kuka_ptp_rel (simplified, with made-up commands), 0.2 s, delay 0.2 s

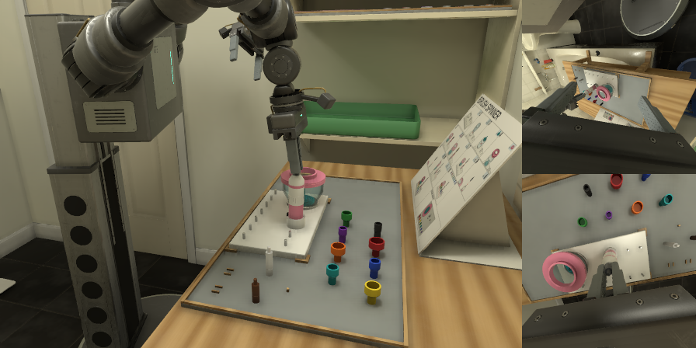R joints 122 37 -122 126 -68 6 10, 467 -275 163, 14 -4 -99, -28 -96 0, 12. L joints 161 -17 146 140 71 35 157, 340 136 331, -6 -59 -80, 51 67 -53, 110. Torso joints 689. Base. Camera 420 -1072 440, -3 94 -35, 100 3 -2

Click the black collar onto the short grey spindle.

R: PTP_REL {A1 0.03, A2 0.00, A3 0.02, A4 0.07, A5 -0.01, A6 -0.01, A7 0.07}
R: GRIP(26.7)
L: PTP_REL {A1 0.04, A2 0.00, A3 -0.03, A4 0.07, A5 -0.02, A6 0.03, A7 -0.07}
